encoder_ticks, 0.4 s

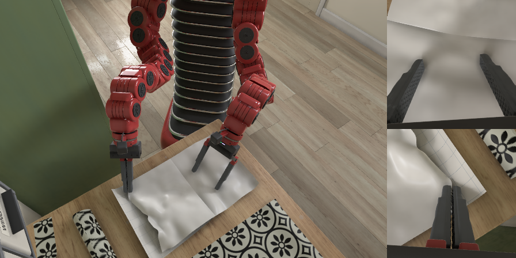R joints 19 15 -27 21 -35 -31 159, 765 -95 842, 63 11 -77, 22 -98 4, 2. L joints 5 11 11 30 45 -36 171, 675 123 815, 57 -32 -76, -48 -87 0, 80. Torso joints 543. Camera 1039 149 1595, -56 -11 -82, -19 98 0
2259,2217,1745,2290,1650,1692,3861,2,2101,2168,2169,2384,2557,1644,3996,80,543

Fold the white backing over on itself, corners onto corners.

2250,2214,1745,2292,1642,1693,3860,0,2095,2165,2172,2382,2552,1648,3992,80,542
